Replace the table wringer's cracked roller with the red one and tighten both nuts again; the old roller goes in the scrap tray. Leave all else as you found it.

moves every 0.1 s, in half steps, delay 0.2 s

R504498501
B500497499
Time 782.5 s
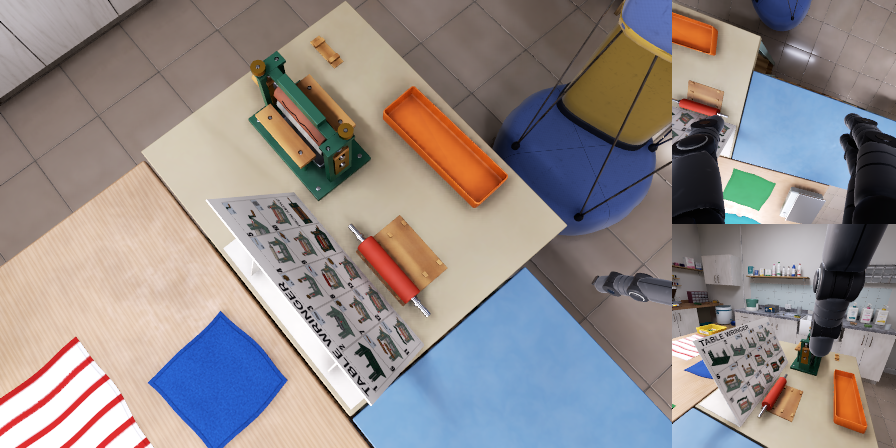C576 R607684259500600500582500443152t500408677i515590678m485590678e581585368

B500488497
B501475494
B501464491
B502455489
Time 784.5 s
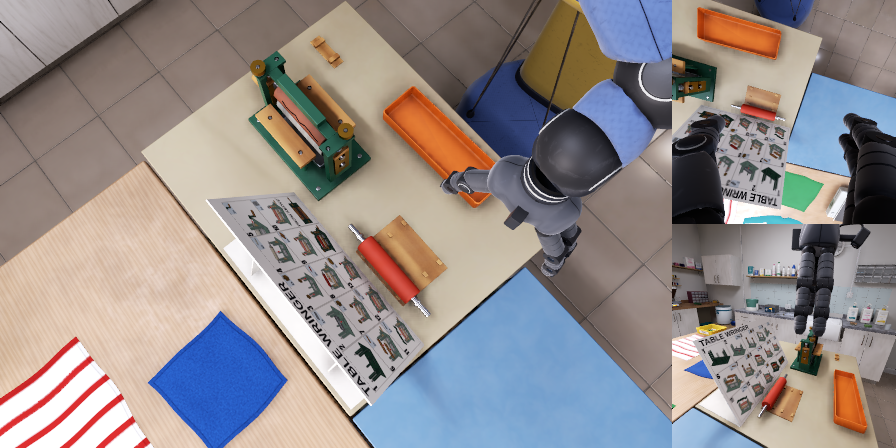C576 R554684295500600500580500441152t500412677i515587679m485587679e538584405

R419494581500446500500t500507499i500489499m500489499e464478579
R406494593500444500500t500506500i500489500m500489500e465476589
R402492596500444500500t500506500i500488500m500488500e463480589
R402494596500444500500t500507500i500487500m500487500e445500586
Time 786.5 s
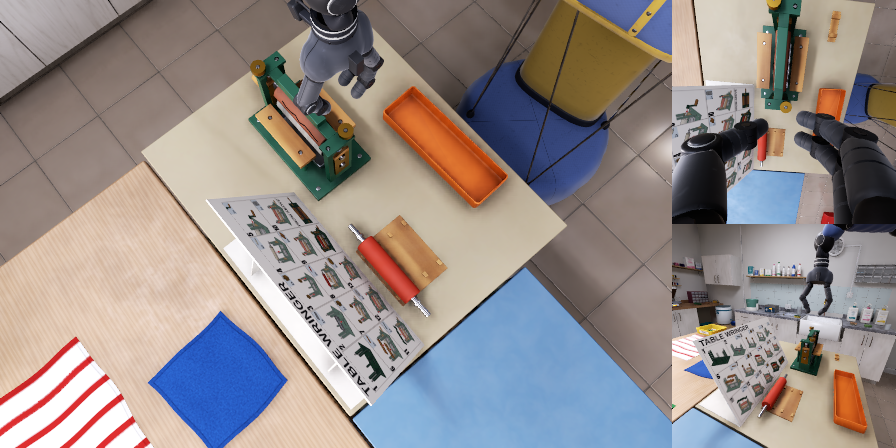C576 R496693349500600500575500566030t500471675i515523676m485523676e507586458

Rt500499501
Ri500505501m500505501
hold
hold
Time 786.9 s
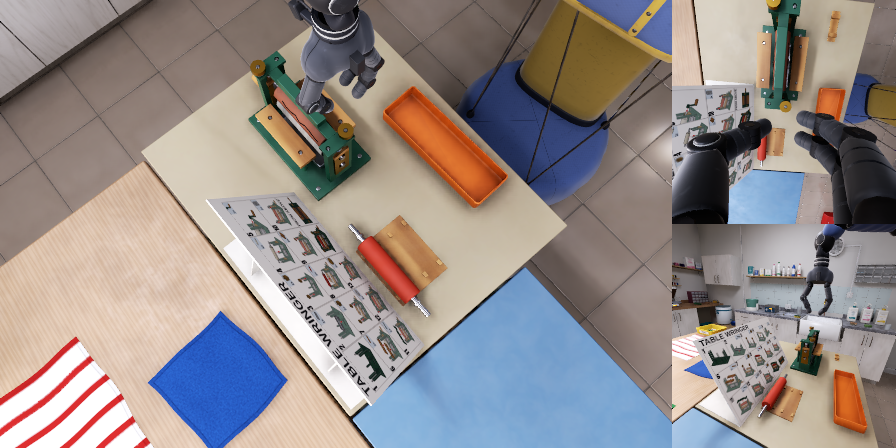C576 R497692349500600500575500566032t500472676i515526678m485526678e507586458

R506502500
R510512499
R512546499501502502500
R512580499e456556485
R510600499500504500500e440578486
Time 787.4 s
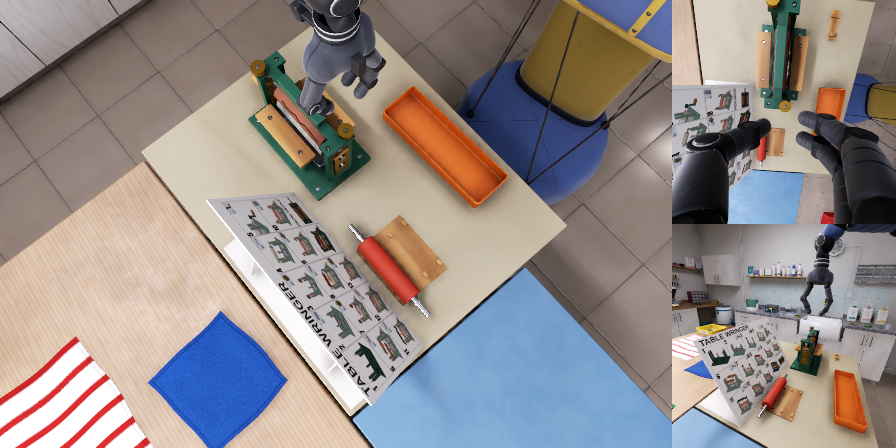C576 R497693349500600500575500566034t500471676i515528678m485528678e507586458

R506598500
R504572501
R507542502
R506514500
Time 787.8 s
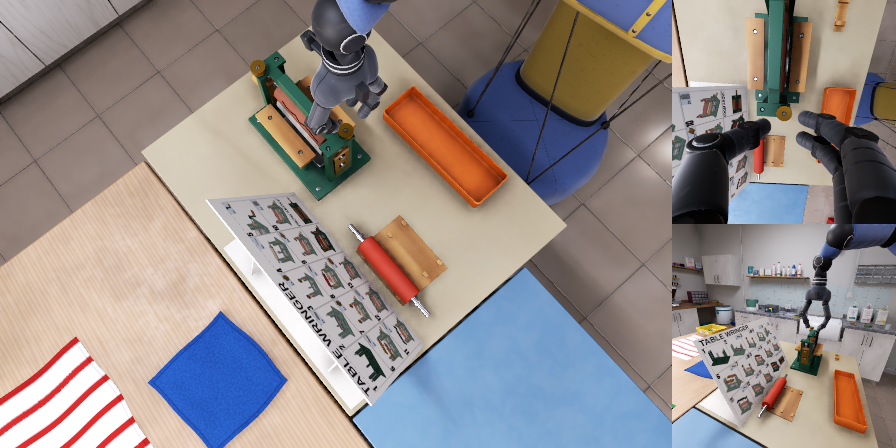C576 R498710349500600501576500565034t500471676i515528678m485528678e498599455

hold
hold
R502498501
hold
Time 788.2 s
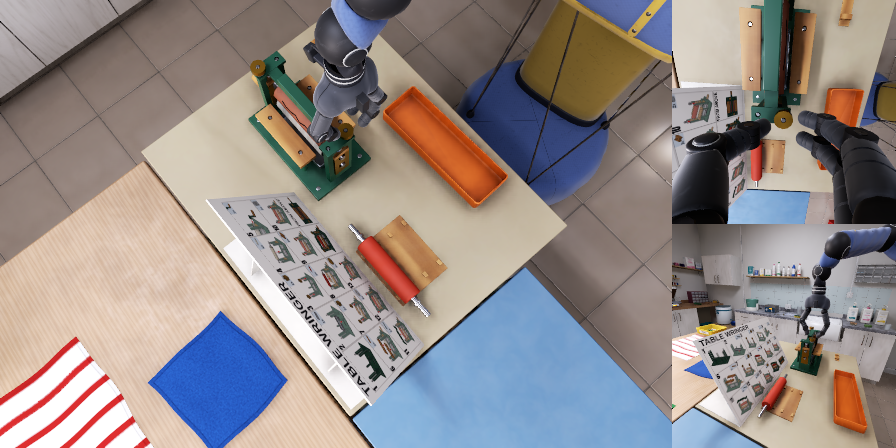C576 R499719349500600500576500564034t500471676i515528678m485528678e496602454

hold
hold
R504496501
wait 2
R502506499
R502514499
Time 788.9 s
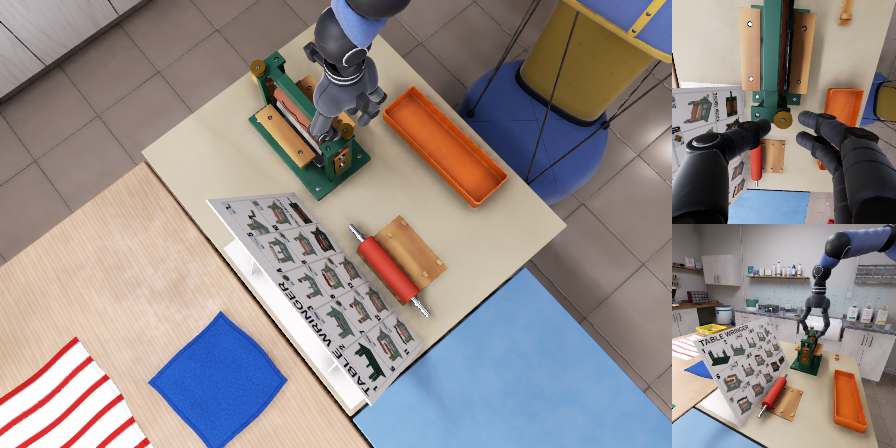C576 R499719349500600500576500564034t500471676i515528678m485528678e495602455

R502522499
R504524505e479532500
R504518530e468542526
R505506548e471532545
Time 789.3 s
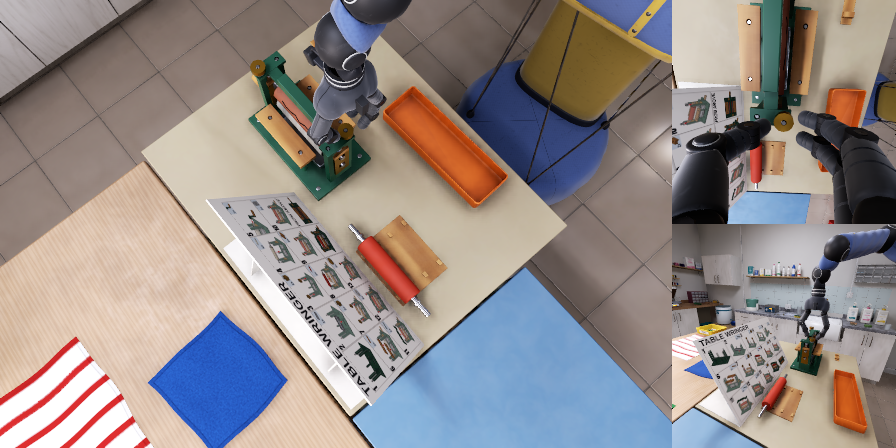C576 R499722349500600500576500564034t500471676i515528678m485528678e495603454

R513500523t500501500
R528498480
R539498456502500499500t500505499
R545498454t500509499
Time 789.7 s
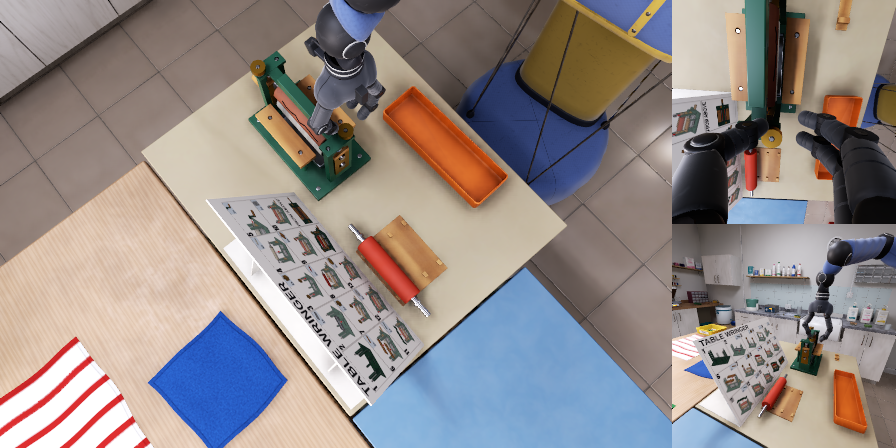C576 R499725355500600500577500564038t500467677i515528678m485528678e490609460

R510498454t500512498
R466496453t500510498e507506459
R448498484t500501500e499506490
R456498521t500497500e490506524
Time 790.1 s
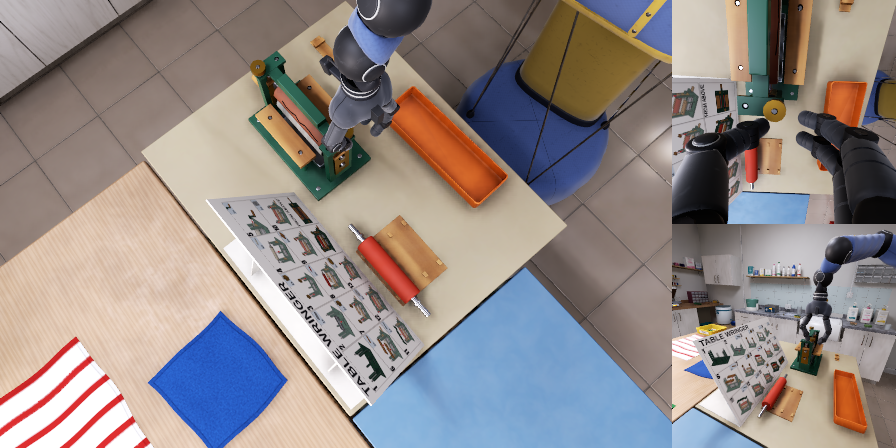C576 R504725345500600501577500564033t500472677i515528678m485528678e492608450

R459498545i500489498e484508546
R470498548t500498500i500485498e486508547
R506498550m500491498e488504547
R545498543i500498500m500487498e494500537
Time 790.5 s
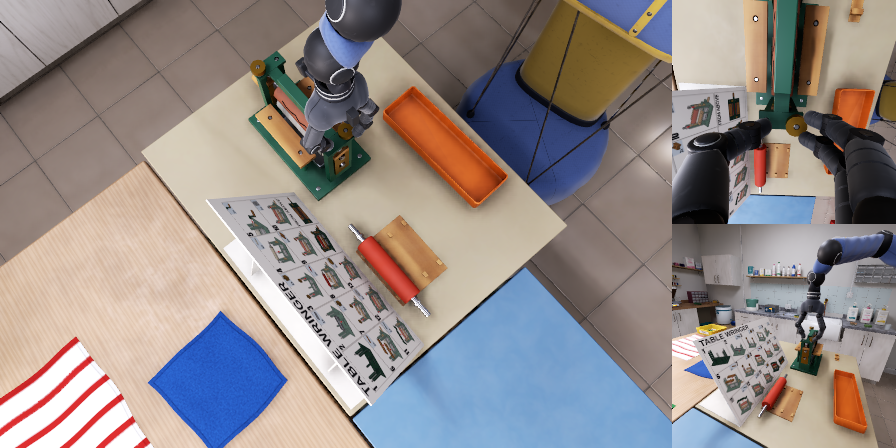C576 R495725346501600501577499564039t500472676i515536679m485531679e491609452

R555496511i500502500m500493499e501496504
R543496475m500499500
R541496455
R544498456t500508499m500502500
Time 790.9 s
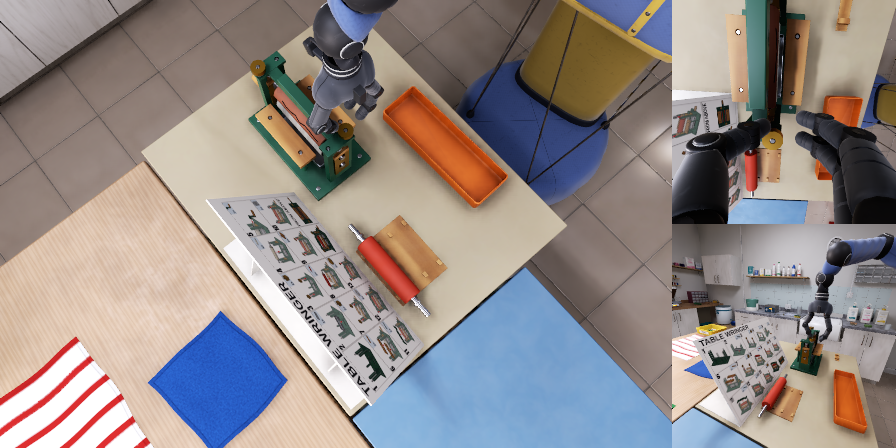C576 R498725355500600500577500564032t500471676i515525678m485527678e490609459

R510496454t500511498
R466494453t500509498e505506459
R448498484t500502499e497508488
R455500523t500498500e489508526
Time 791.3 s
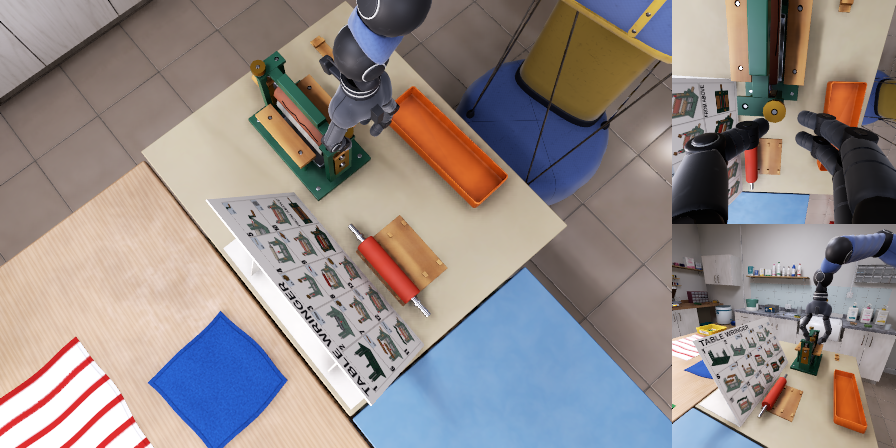C576 R504725345500600501577500564034t500471677i515527678m485527678e492608450

R457500545i500489499
R467500547t500498501i500486498
R504500551i500491498m500492499
R546500545i500499499m500487498
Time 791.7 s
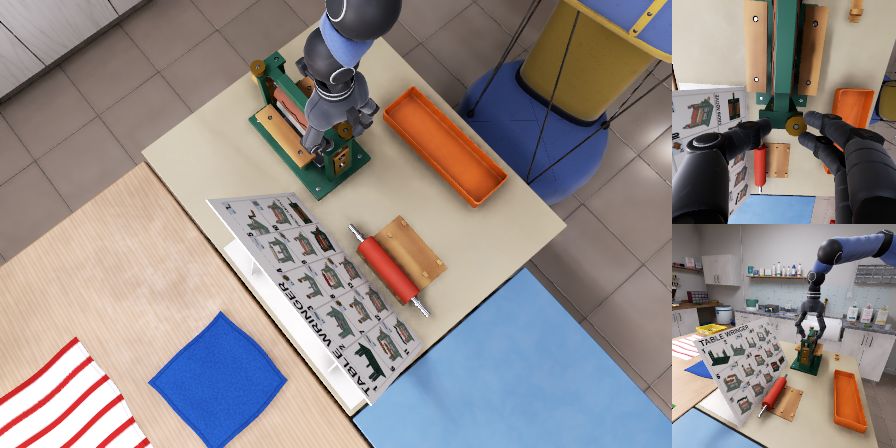C576 R495724347501600501577499564039t500472676i515532679m485535679e491609452

R555496511i500502500e504494505
R543494475i500503501m500498500
R542496457m500501501
R544498456t500508498
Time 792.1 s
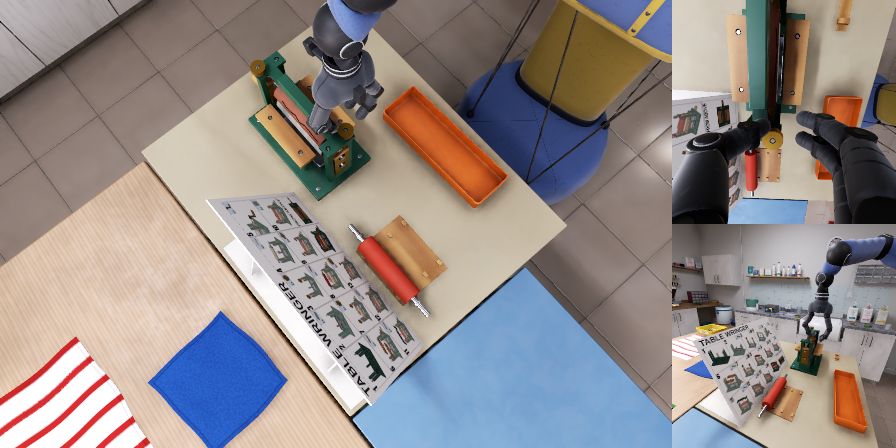C576 R499725355500600500577500564035t500469677i515526677m485526678e490609459

R508498456t500511498m500501500
R464496454t500509498e505506459
R448498484t500502500
R456498521t500498500
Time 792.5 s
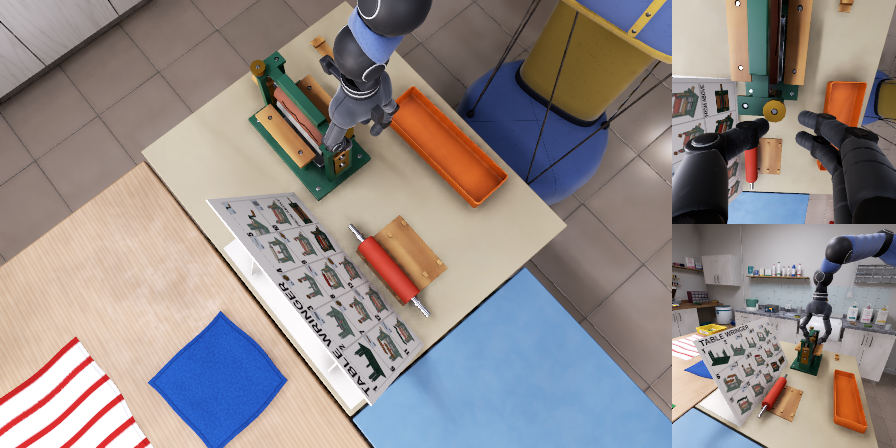C576 R504724346500600501577500564034t500471677i515528678m485527678e493608450

R459500545i500488498
R468500548i500485497
R504500553i500489498m500492499
R544498546i500498500m500488498e496496538
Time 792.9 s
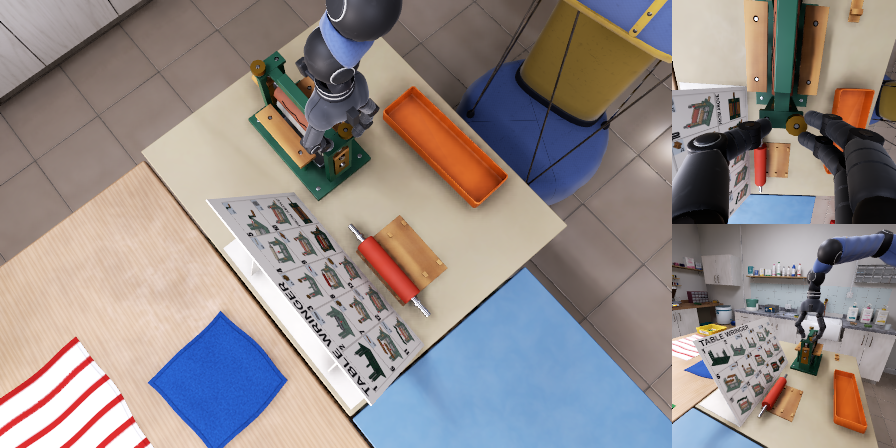C576 R495724347501600501577499564040t500472676i515533679m485535679e491609452

R555496511i500502501
R544494473i500504501m500499500
R542496457t500502500
R542500457t500508499
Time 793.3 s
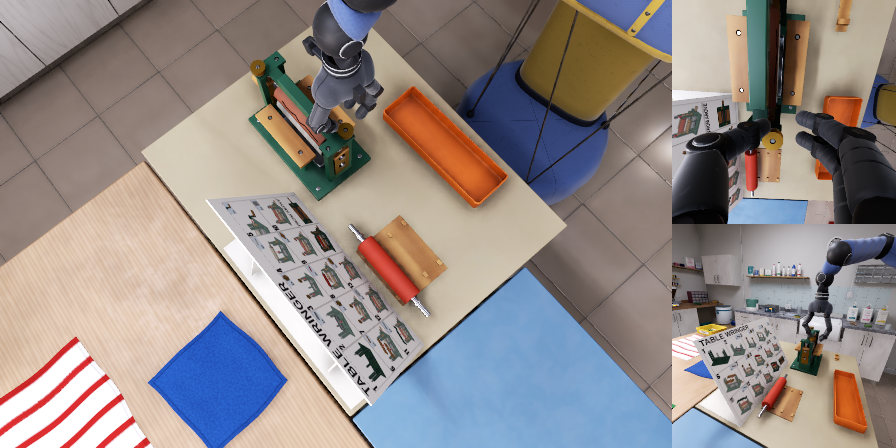C576 R498725355500600500577500564032t500471676i515524678m485527678e490608459

R508500456t500511498
R466496453t500509498e505506459
R448496484t500502500e499506490
R454498521t500498501e490508524
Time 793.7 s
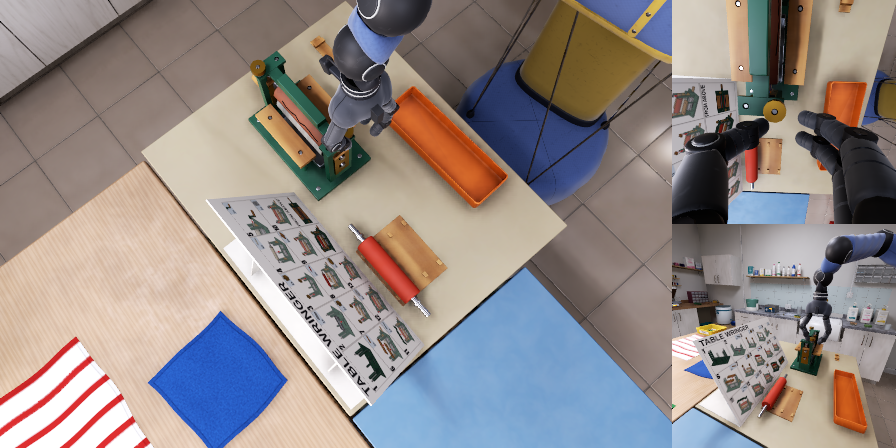C576 R504724345500600501577500564034t500471677i515527678m485527678e493608450

R457500545i500488498e484510546
R468500548t500498500i500485497
R504500553i500489497
R544498546i500498499m500487497
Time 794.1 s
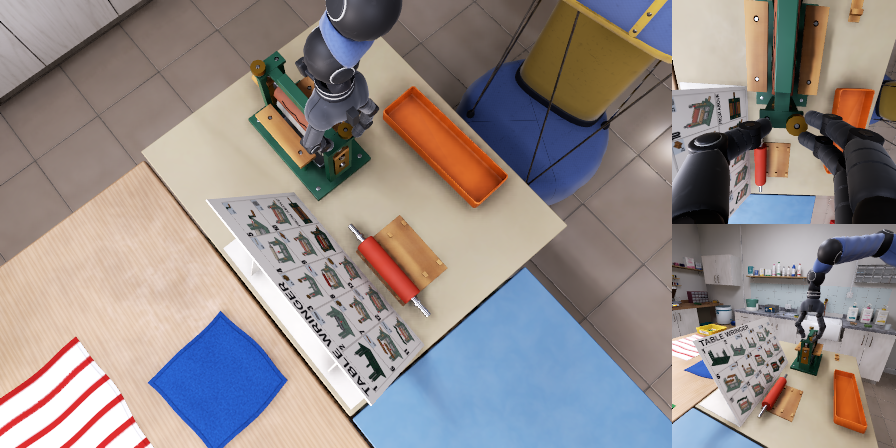C576 R495724347501600501577499564040t500472677i515533679m485535680e492608452

R555496511i500502501
R543496475i500503501m500499500e508494469
R542496457
R544498463t500508498
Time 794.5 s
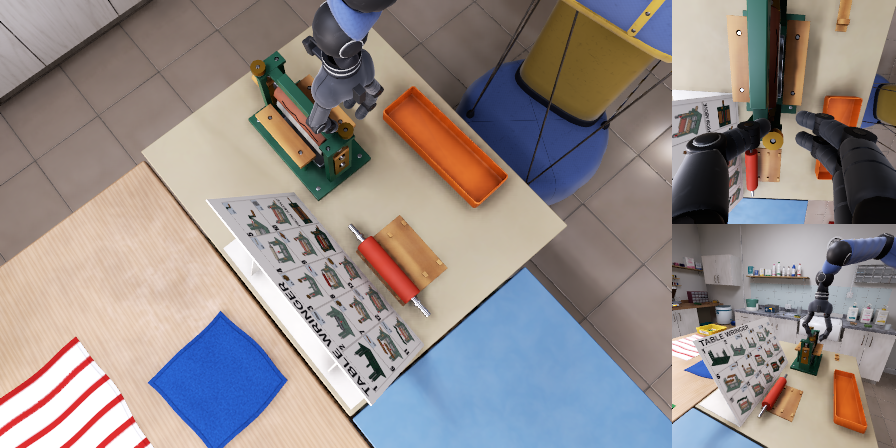C576 R499724355500600500577500564034t500469677i515525677m485526677e490609459

R506498486t500510498i500501500
R464498506t500510498
R461498511
Rt500505499
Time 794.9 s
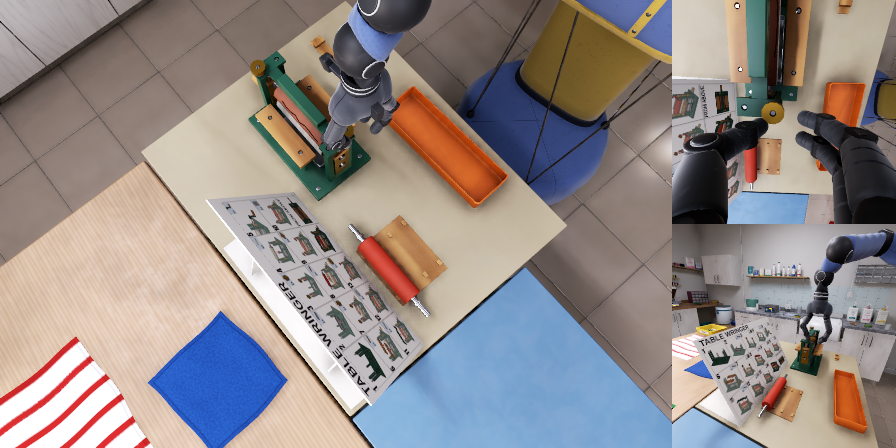C576 R504724348500600501577500564035t500469677i515527678m485527678e492607452

R500498500
Rt500501500
hold
Rt500499500
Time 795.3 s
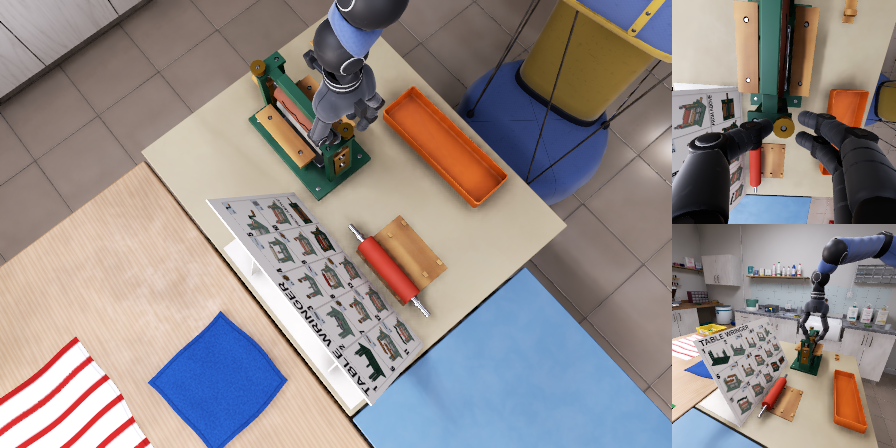C576 R498724349500600500577499564030t500474676i515527678m485527678e491608454

R502496516
R506496542t500498500e491502542
R511496539e493500535
R519496503t500502500e501502496
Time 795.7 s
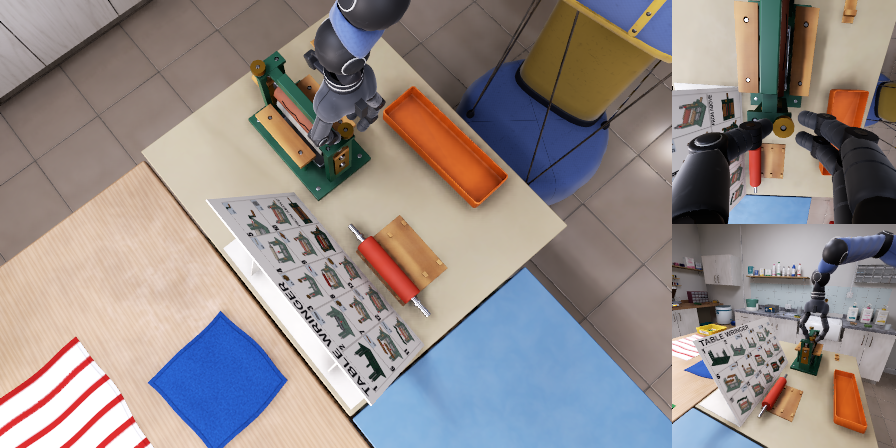C576 R498724350500600501577500564032t500473676i515527678m485527678e491608455

R533498468t500505500e508500460
R546498456t500507499
R531498456t500511498
R486498450t500512497
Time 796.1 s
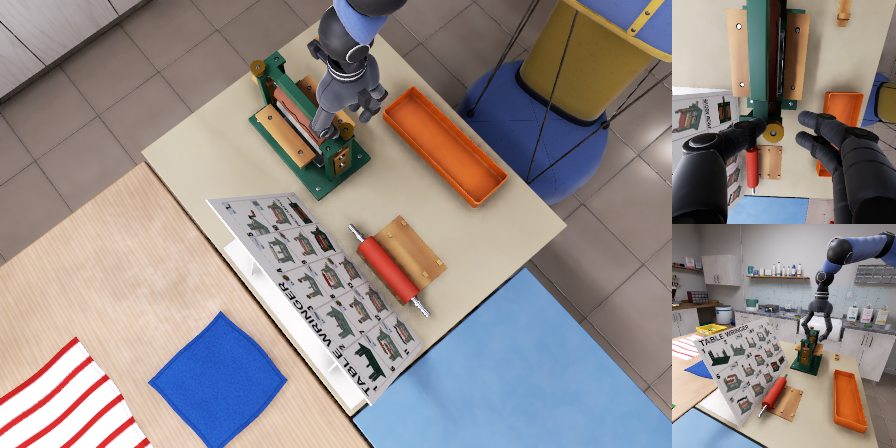C576 R500724352500600500577500564041t500464678i515527678m485527678e492607456

R453498465t500505499
R451500503t500499500e492508508
R456500537t500497501e486506539
R460500549t500497501i500486498e484508548
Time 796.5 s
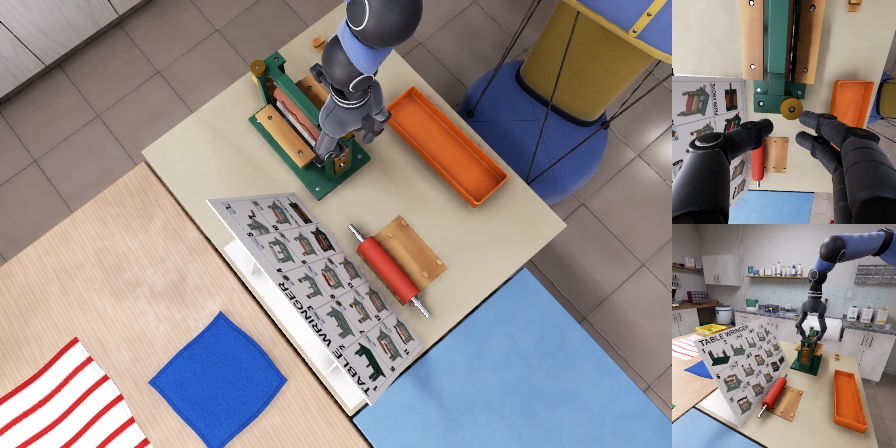C576 R500724342500600501577499564033t500475676i515534679m485527678e493608447

R485500550i500486497e486506547
R527498553i500495499m500488498e490502546
R554498530i500501500m500489497e498498523
R549496490m500496499
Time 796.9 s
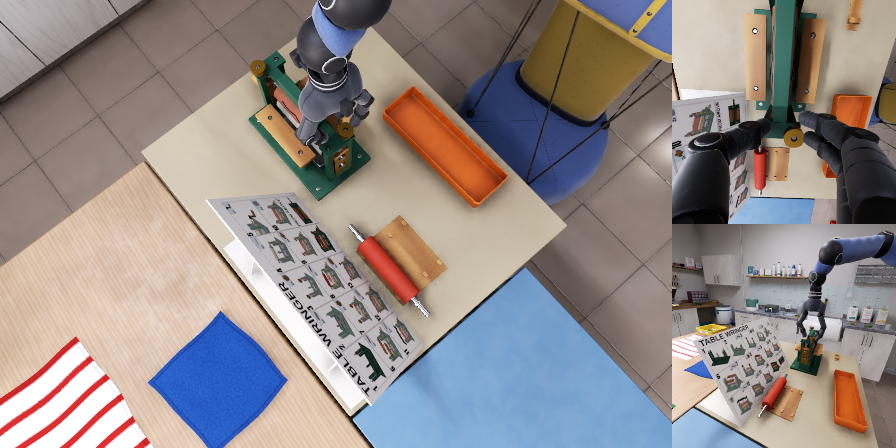C576 R493724349501600500577499564038t500472677i515528678m485538680e491609456

R539496462i500502501m500501500
R546496456
R530498458t500509497
R486498452t500510497e506504457
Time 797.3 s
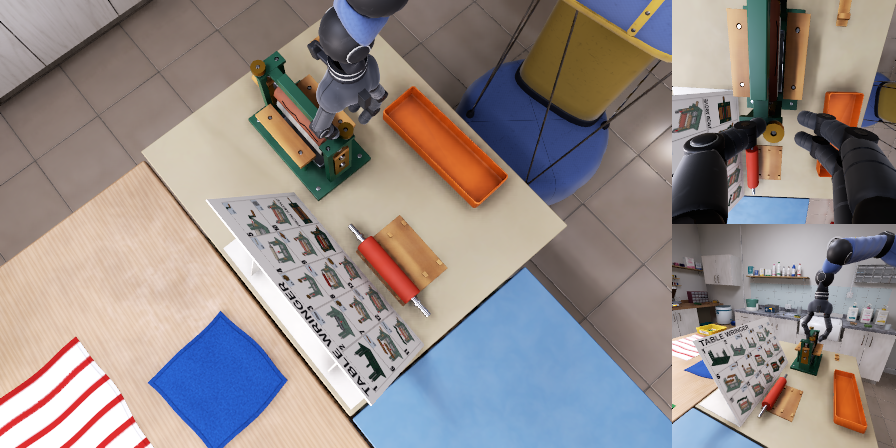C576 R500724351500600500577500564040t500464678i515527678m485526678e492607456

R453496465t500504499
R451498503t500500501
R456500537t500498501
R458500549i500486497
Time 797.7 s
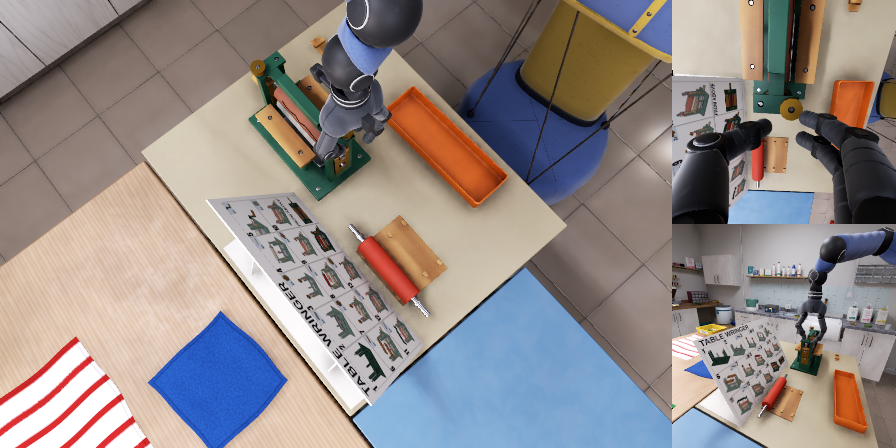C576 R500724342500600501577499564035t500473676i515534679m485527678e494607447

R485498550i500487497
R527498551i500495499m500488498e492498546
R554498530i500501500m500489498e500494523
R550496492m500496500e504496484
